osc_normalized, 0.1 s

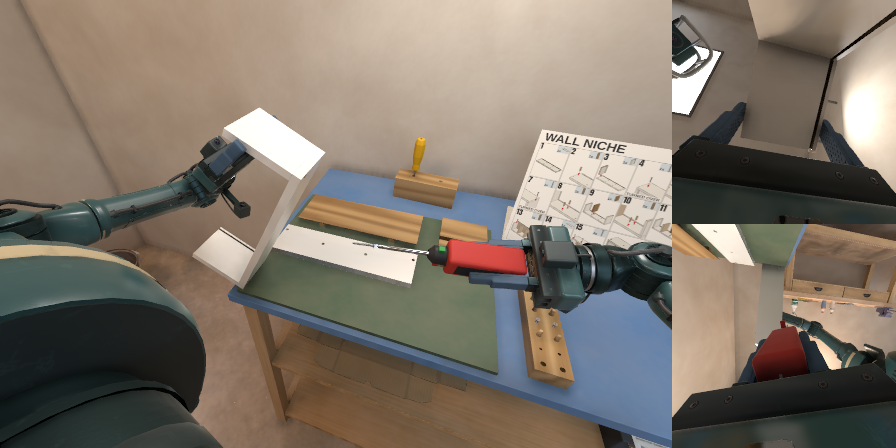R 492 67 1022, -35 92 -17, -86 -39 -32, 42. L 413 432 1163, 20 -73 65, 96 27 1, 99. Base. Head 36 38. Camera 100 50 1353, 64 46 -62, 58 -81 0

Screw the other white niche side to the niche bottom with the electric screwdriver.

[-0.049, 0.143, 0.028, 0.128, 0.105, -0.042, 0.42, -0.002, 0.021, 0.005, -0.016, -0.008, 0.001, -0.63, 0.000, 0.000, 0.000, 0.000, 0.000]
